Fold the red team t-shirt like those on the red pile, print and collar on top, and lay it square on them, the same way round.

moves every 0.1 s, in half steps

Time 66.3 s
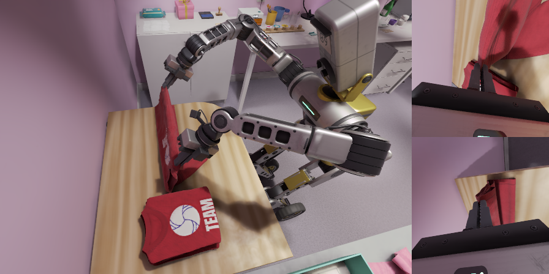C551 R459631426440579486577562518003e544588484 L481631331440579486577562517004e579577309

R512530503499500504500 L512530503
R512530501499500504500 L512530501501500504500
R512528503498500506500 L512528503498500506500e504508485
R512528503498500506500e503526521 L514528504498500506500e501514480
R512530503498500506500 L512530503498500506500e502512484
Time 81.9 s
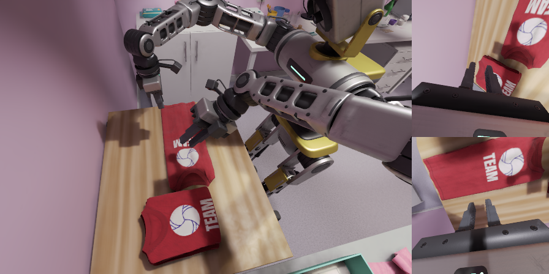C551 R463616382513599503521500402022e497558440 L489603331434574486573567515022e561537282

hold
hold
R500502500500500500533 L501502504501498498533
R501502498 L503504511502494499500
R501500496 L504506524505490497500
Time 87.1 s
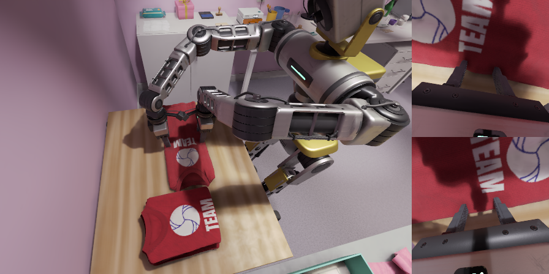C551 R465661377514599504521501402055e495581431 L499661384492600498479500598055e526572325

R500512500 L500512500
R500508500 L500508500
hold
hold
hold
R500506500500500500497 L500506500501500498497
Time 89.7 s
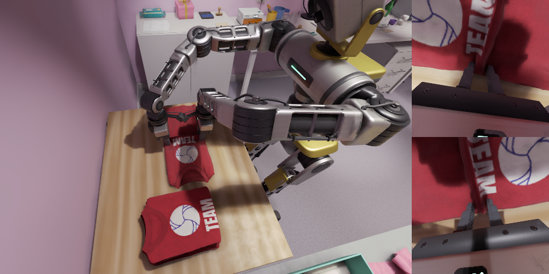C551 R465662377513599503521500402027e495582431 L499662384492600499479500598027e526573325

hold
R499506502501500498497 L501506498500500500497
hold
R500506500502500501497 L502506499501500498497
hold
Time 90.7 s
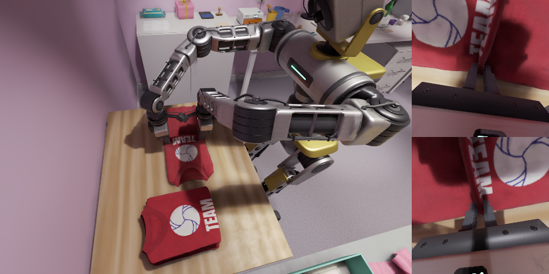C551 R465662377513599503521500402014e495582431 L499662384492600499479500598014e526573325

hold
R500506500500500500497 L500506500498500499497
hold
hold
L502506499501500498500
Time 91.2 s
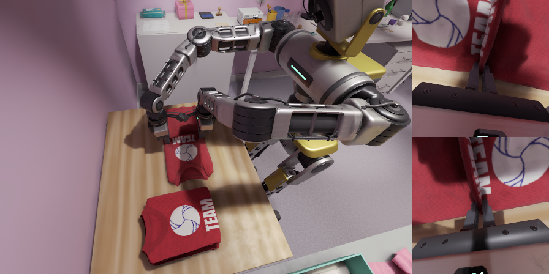C551 R465662377513599503521500402010e495582431 L499662384491600498479500598008e526573326

hold
hold
R501506502500500500497 L500504500500500500497
R501502502500500500497 L500502500
R499498502 L500496500
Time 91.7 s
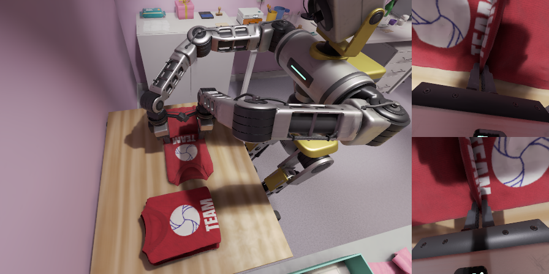C551 R465662377513599503521500402008e495582432 L499662384491600498479500598006e526573325

R499492502502500499497 L502490501
R500484500 L500484500501500498497
R500478500500500500500e498480499 L500478500
R500474500 L500472500500500500504
R500470500 L500470500
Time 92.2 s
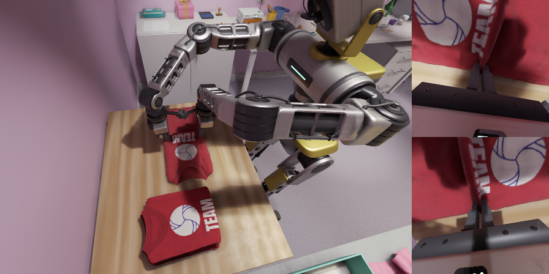C551 R465657377513599503522500402007e495578432 L499657384492600498479500598006e526570324

R500464500 L500466500
R500460500 L500460500
R500456500 L500456500
R500456500 L500456500
R500454500 L500456500
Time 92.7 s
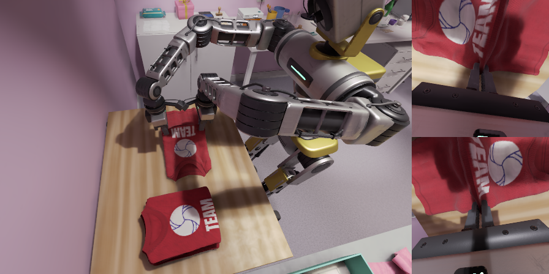C551 R465646377513599503522500402007e495573434 L499646384492600498479500598006e527564322

R501456498 L500456500
R500454500e503470503 L500454500
R500456500 L500454500
R500454500 L500454500
R500454500 L500456500
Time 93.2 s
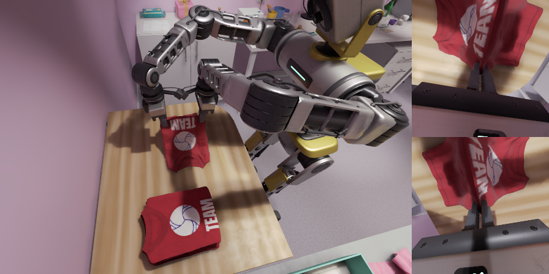C551 R465634377513599503522500402007e496566435 L499634384492600498479500598006e529558321

R500456500 L500456500
R501456498 L500454500
R500454500 L500454500
R500454500 L500456500
R500454500e506474500 L500456500
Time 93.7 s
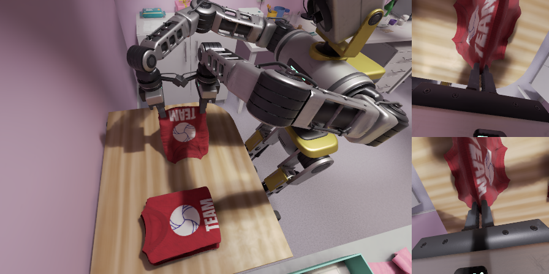C551 R465622377513599503522500402007e496561436 L499622384492600498479500598006e531552320

R500456500e507474498 L500454500
R500456500e507476498 L498454499
R500454500 L498454499
R500454500 L500454500
R500454500 L500454500
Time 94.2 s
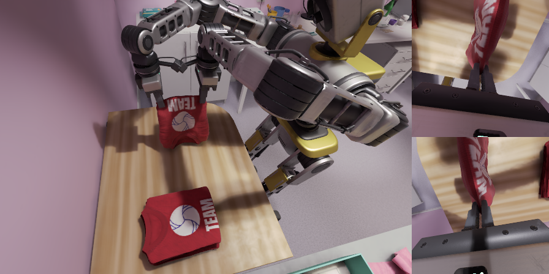C551 R465610377513599503522500402007e498555435 L499610384492600498479500598006e533547319

R500456500 L500456500
R501456498 L500456500
R501456498 L500456500
R502460501 L500458500
R500462500 L499464502
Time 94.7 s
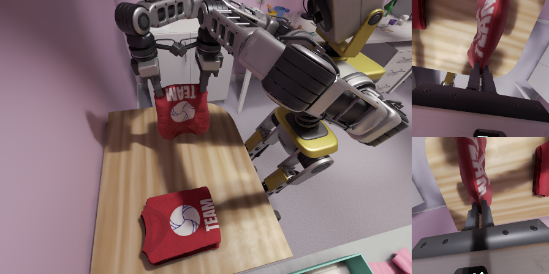C551 R465598376513599503522500402007e500551433 L499598384492600498479500598006e535542320

R500468500e508480492 L500468500
R500472500 L500472500
R500476500 L500476500
R500482500 L500482500
R500486500 L500486500
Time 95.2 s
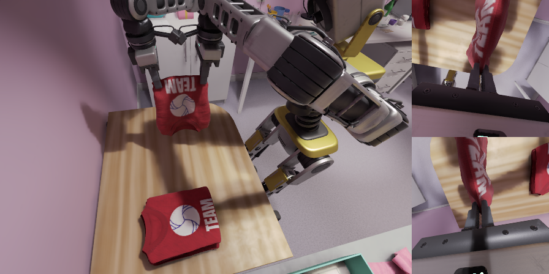C551 R465591377514599503522500402007e501548432 L499591384492600498479500598006e536539321

R500490500 L500490500
R500492500 L500494500
hold
hold
hold
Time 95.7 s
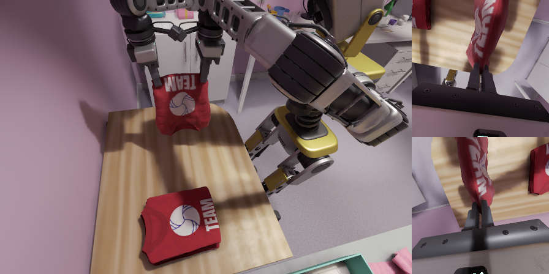C551 R465589376513599503522500402007e501547431 L499589384492600498479500598006e537539321

hold
hold
hold
hold
hold
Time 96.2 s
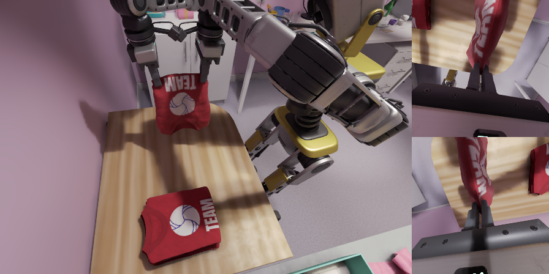C551 R465589376513599503522500402007e501547431 L499589384492600498479500598006e537539321

hold
hold
hold
hold
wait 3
B501500508
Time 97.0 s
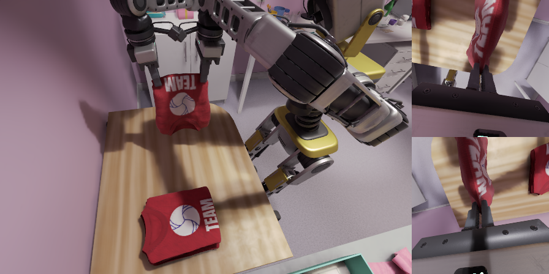C551 R465589376513599503522500402007e501547431 L499589384492600498479500598006e537539321

B504500524
R501500496 B507500541
L499500496 B509500555
L499500496500498500500 B510501563
R501500498 B510501566
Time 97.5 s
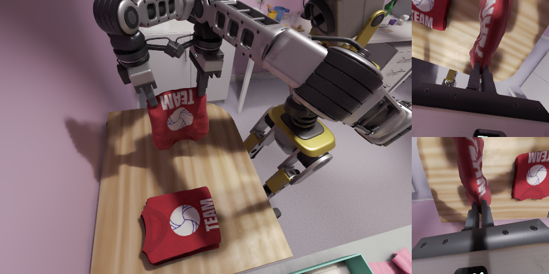C551 R466589351513599506539500408007e492547414 L498589365492600497461500592006e545539311

B510501563
B509500554
R499500502 B506500539
B503500521
L501498504
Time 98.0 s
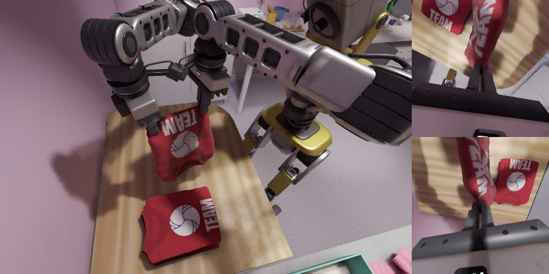C551 R470590331512599508552501415007e486547394 L499589349493600496448500585006e555539302

R499498504
L499500504
L500500500500500500500
hold
hold
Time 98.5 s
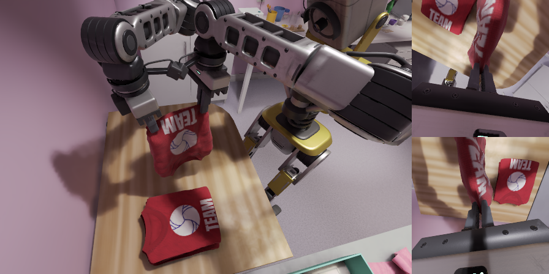C551 R469589331512599508552500414007e486547395 L499589349493600495448500586006e555539302

hold
hold
hold
hold
hold
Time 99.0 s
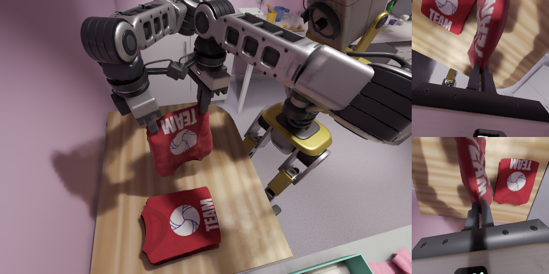C551 R469589331512599507552500414007e486547395 L499589349493600495448500586006e555539302

hold
hold
hold
hold
hold
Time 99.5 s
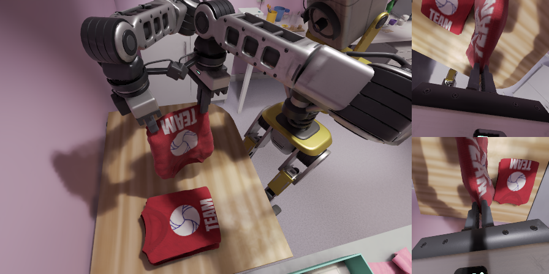C551 R469589331512599508552500414007e486547395 L499589349493600495448500586006e555539302

hold
hold
hold
L501500498
R501498498498502499500 L501500496500502500500
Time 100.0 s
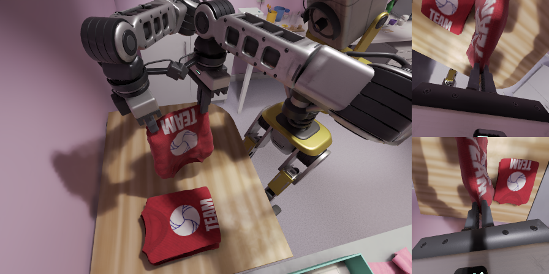C551 R469589331512599508552500414007e486547395 L499589349493600495448500586006e555539302

R499498496498504499500 L502500492500504500500
R500498494498506499500 L501500488498506499500
R500500492499508498500 L503498482498508499500
R498500491499510498500 L504498478498510499500
R497498489498512499500 L505498472498512499500
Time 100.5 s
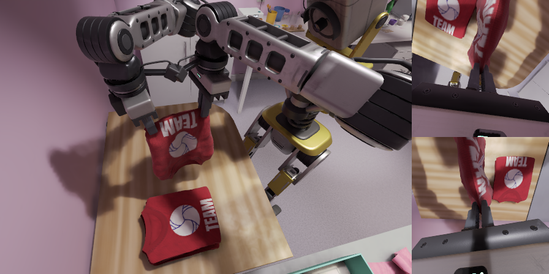C551 R469589329513599505545498411007e486548394 L500589345493600495455501589006e556539299

R498498485498514499500 L506500471496514499500
R496498484496516499500 L505498464497518497500
R494498482494520498500 L505498460495520497500
R494498482494522498500 L504498455494522498500
R495498480494524498500 L502498453494524498500
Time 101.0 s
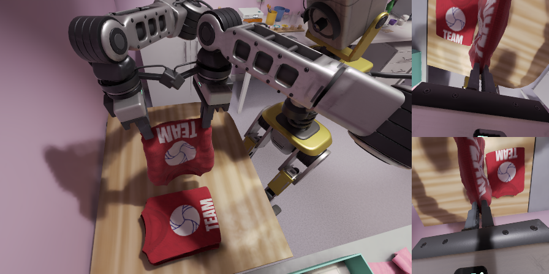C551 R468589325515599498528494404007e487548392 L501589334493599492472506596006e559540293

R493498480494526498500 L501498449494526498500
R493498480494528498500 L499498448492526498500
R493498480492528498500 L499498450492528498500
R493498481492528500500 L497498449492528500500
R492500483492528500500e498494506 L495498449494528500500
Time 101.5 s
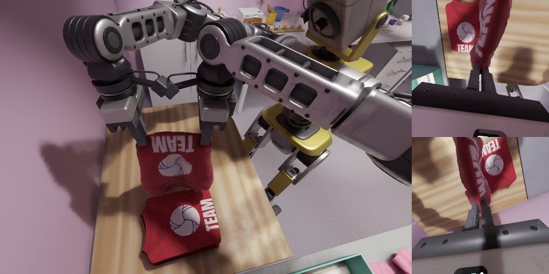C551 R466588320514598489503488401007e487549390 L500588321492599488497512599006e563542287

R492498483494528500500e501492502 L493498448494528500500
R492498483494528500500e501494504 L491500450492528500500
R494500484492528500500 L488500451491528502500
R493500488491528502500 L488500453493528502500
R491498487491528502500 L485498455493528502500
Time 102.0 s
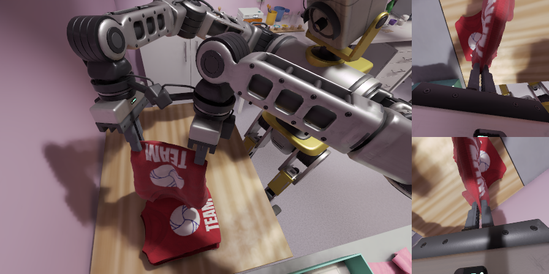C551 R464588316510597480481482404007e486548392 L498588309488598485520518596006e567544282

R493498488493528502500 L485498457491528502500
R493500488493528502500 L482500458491528502500
R492500490493528502500 L480500457493528502500
R492500490493528502500 L480500459493528502500
R492500490493528504500 L477500461493528504500
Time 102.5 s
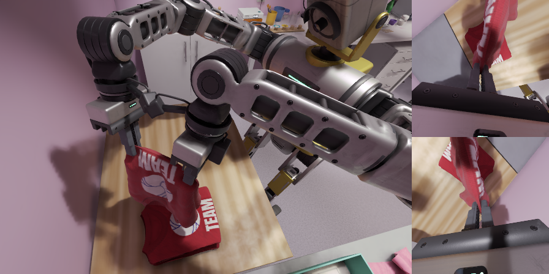C551 R462588312501596472455475414007e486547395 L493588297481596482545525586006e568547279

R492500492493530504500 L475500462493528504500
R492500492493530504500e504486509 L473500462493528504500
R490500489493528504500e507484506 L473500462492528506500
R490500489492528506500 L471502463492528506500
R490502489492528506500 L468502465492530506500
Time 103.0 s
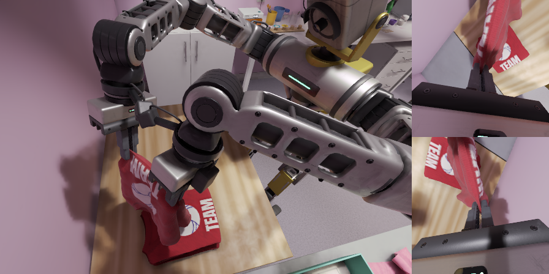C551 R460588310488593467436467431007e486544397 L485588286472594481564533570006e569550277

R489502489494528507500 L466502466494530507500
R489502489494528507500 L464502465494528507500
R489502487494528507500 L461502467494528507500
R487502488494528507500 L460502471494528509500
R486502490494528507500 L460502471494528509500
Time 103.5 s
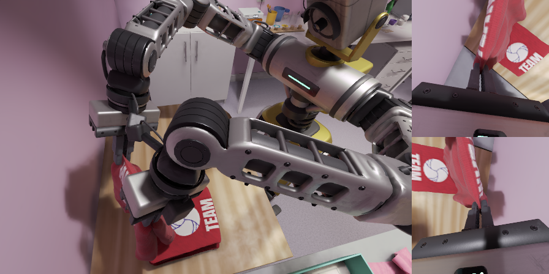C551 R456589307474591467423460451007e488542396 L475589278461591485577540549005e567554277

R489502489496528507500 L462502471495528509500
R489502489496526507500e517488482 L463502476496524507500
R488502491496522507500 L466502481496522507500
R489500493496520507500 L469502485496520507500
R491500494498518506500 L471502486497518505500
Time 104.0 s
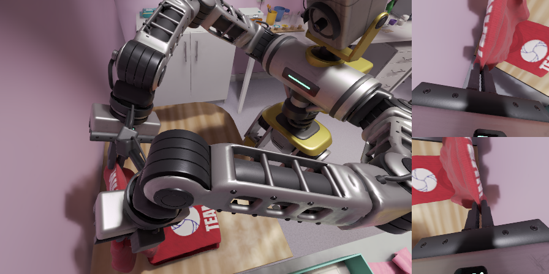C551 R454590305462588470417454468007e491540391 L467590272454588491582546533005e562557279

R494500492498514506500 L475500487498516506500
R493502494499512504500 L478500490498512506500
R495502497499510504500 L484502491499510504500
R496502499499508502500 L487502494499508502500
R498500499499506502500 L493500496499506502500
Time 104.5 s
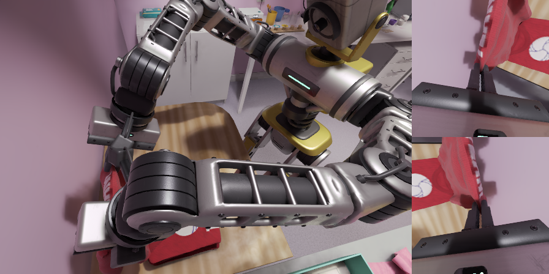C551 R452590303456586474416450477007e493540388 L461590270450586496584550523005e558559283

R498500499 L494500498
L498500499
hold
hold
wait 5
R498502499 L498502499
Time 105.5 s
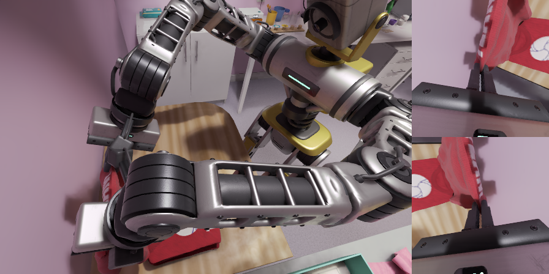C551 R452590303456586474416450478007e494540387 L461590269450586496584550522005e558560283

R497506497 L497504497
R495510497499502502500 L495510497
R493516496 L493516496499502502500
R493520496 L493522496
R493524494497500503500 L495524495499500504500
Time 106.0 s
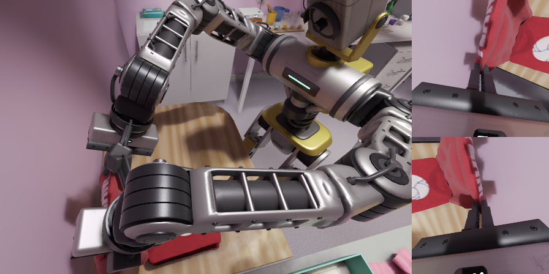C551 R450593302455585474417449478007e493542386 L459593269449586496584551521005e557561284

R497528495 L497528497497500505500
R500530500498500506500 L501530498498500506500
R506530502498500506500e502496501 L506530502498500506500
R512528503498502506500 L512526501498500506500
R519520505498502506500 L519522505498500506500
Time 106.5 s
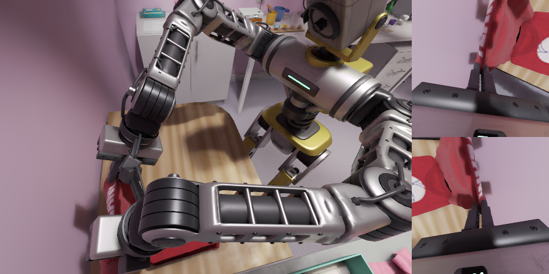C551 R451600302451583473419446479007e493543387 L460600268445584495581555521005e561566278

R523514506498500508500e497492510 L523514506498500506500
R527508509498500508500e493496512 L527510509498502506500
R531508508498500506500 L530508510498502506500
R533508509499500504500 L533508509498500506500
R533506509499500504500 L533506507498500506500
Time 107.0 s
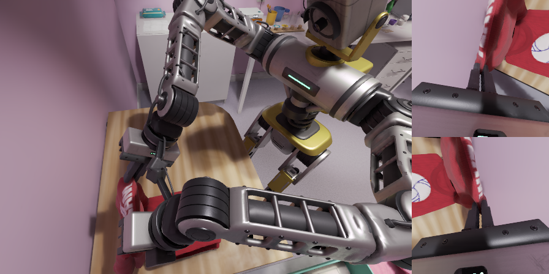C551 R459604304446580472422440480007e492540389 L467604271440580493578560520005e572567269

R531506508498500506500 L533506509498500506500
R531510508498502506500 L530510510
R531512508498502506500 L529512508499500504500e533498484
R529512508498500506500 L529514508498500506500
R527514507e511488497 L527512507498502506500
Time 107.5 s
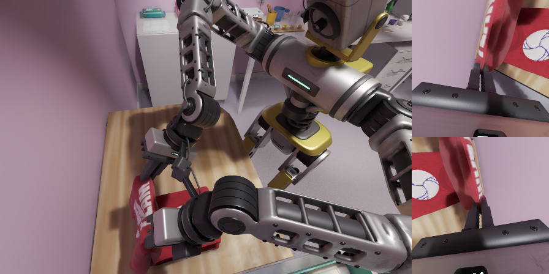C551 R467607306442576471425436481007e495537389 L476607273436577492575564519005e581567264

R527516507499500504500 L527516509499502504500
R527518507498500506500 L527518507499500504500
R527518507 L527518507499500504500
R525516507499500504500 L525516507499500504500
R521516508499500504500 L521518506499500504500
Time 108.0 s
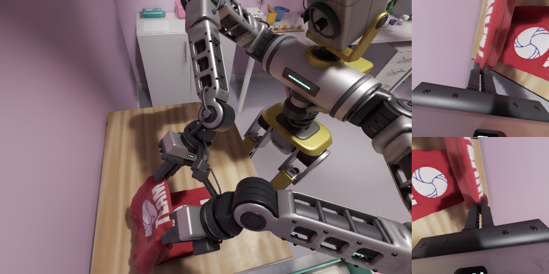C551 R473611308440574470427434481007e497536387 L482611275434575492573566518005e589569261

R517514507499500504500 L517516505499500504500
R514512504 L513512506
R510508503 L510506503
R506506502499500502500 L506504502
L502502501499500502500
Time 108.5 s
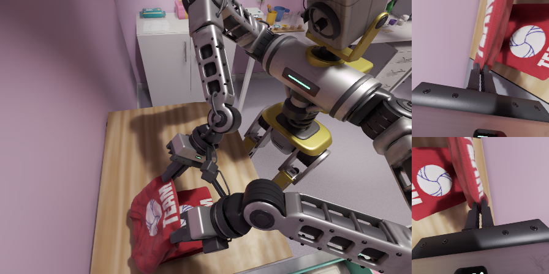C551 R477614309438573470429432482007e498536386 L486614276432573491571568518005e592571260

hold
hold
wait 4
R502500501 L502500501
R506502502 L504502501
R510506503499500502500 L508506502499500502500
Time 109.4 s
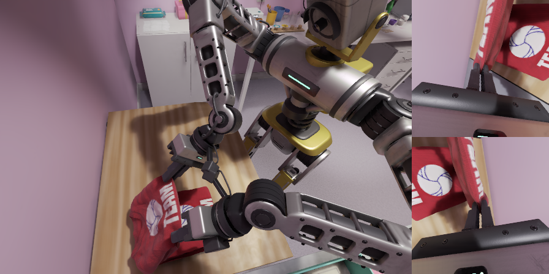C551 R478614309438572470429432481007e498536386 L486614276432573491571568518005e593571260

R512508503 L512510503
R515512504499502504500 L517514505499500504500
R519516505497502505500 L519516505
R523520506498500506500e513500483 L523520506499500504500
R525522507499500504500e515500481 L525522509498502506500
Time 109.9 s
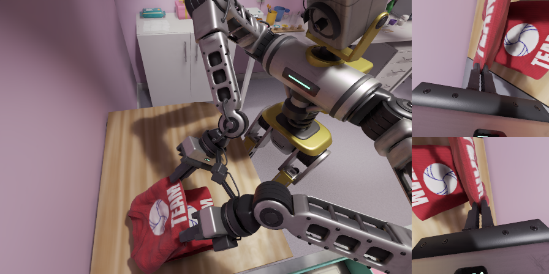C551 R482618311436570469432429482007e500536383 L491618277430571491569570518005e597573259

R527524507499500504500 L527524507498502506500
R527526507498500506500 L527526507499500504500
R527526507498500506500 L527528507499500504500
R527526507499500504500e498520483 L527528507499500504500
R527528507499500504500e489530487 L527528507499500504500
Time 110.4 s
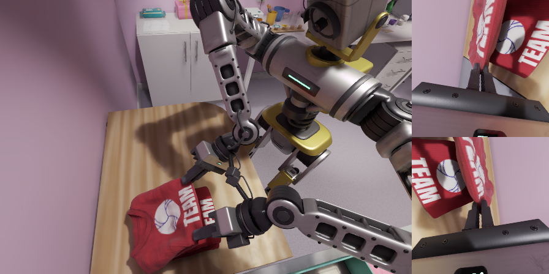C551 R490625313433567468434426483007e503539378 L498625279427568490566573517005e604578258

R525530509e494530484 L525528509499500504500
R525530507499500504500e494532484 L525528509499500504500
R525528507e490538485 L525528507499500504500
R523530506499500504500e494536482 L525530507
R523528506e496534484 L523530506499500502500
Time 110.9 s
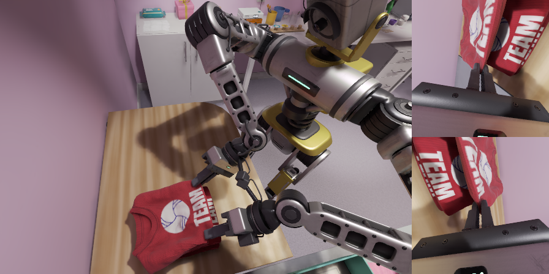C551 R496633315431565468437424484007e500548374 L505633281425566490564575516005e610583257

R521526506e493536488 L519526505499500504500
R517522505499500502500e492532492 L517522505
R512518503e496528491 L514518504
R510516503e496528493 L510516503
R508510502e492522498 L506510502
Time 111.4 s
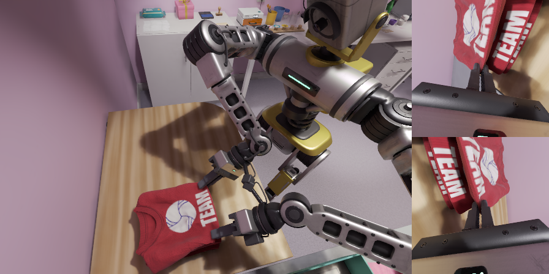C551 R500638316430564468438424484007e499556371 L509638282424564489562576516005e614586258

R504506501e491518502 L504506501
hold
hold
hold
hold
R502502501 L502502501
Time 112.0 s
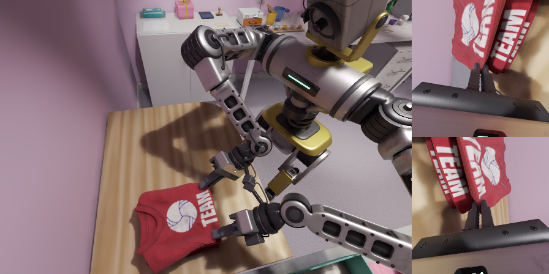C551 R501639316430564468437424484007e498558371 L510639282424564489563576516005e614586258

R503504503 L504504501
R505508503 L505508503
R507510504 L507510504
R507512504 L509512505
R507512504 L507510504
